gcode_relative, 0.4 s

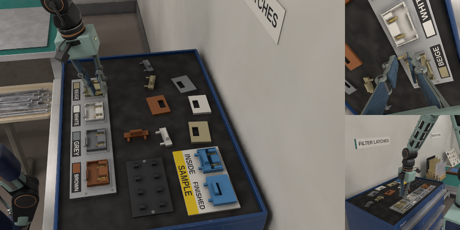R 415 30 55, 21 -1 -98, -96 17 -21, 23. Camera 454 -837 716, 15 73 -67, 98 -18 2

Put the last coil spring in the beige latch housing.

G91 G1 X-8.7 Y30.9 Z-2.5 A-1.1 B-1.4 C6.3 S20.4
